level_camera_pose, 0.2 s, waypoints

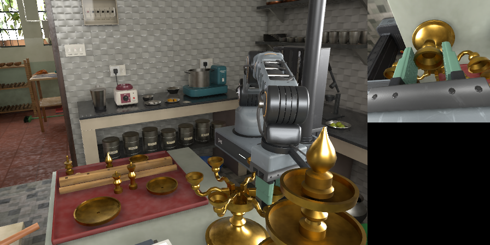R 176 323 519, -2 100 5, -90 0 -44, 41. Base. Camera 528, -1 31 95, 100 3 0
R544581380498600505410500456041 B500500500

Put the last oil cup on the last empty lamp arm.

R543581381495599512410501456032
